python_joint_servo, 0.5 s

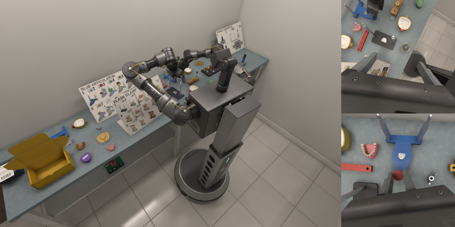R joints 96 16 -108 77 -55 -5 -54, 686 -105 56, 37 18 -91, 43 -90 0, 26. L joints 113 25 -74 126 -77 18 -50, 419 53 285, 14 -38 -91, -94 -34 0, 110. Torso joints 708. Base. Camera -437 653 1102, 55 -35 -76, -53 -85 0
right.servo_j([1.670, 0.282, -1.883, 1.342, -0.965, -0.095, -0.944])
right.gripper.move(0.026)
left.servo_j([1.973, 0.441, -1.291, 2.193, -1.351, 0.310, -0.870])
left.gripper.move(0.110)
torso.move(0.708)
base.move(0.000, 0.000, 0.000)

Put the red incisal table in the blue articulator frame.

right.servo_j([1.667, 0.283, -1.884, 1.340, -0.962, -0.096, -0.947])
right.gripper.move(0.000)
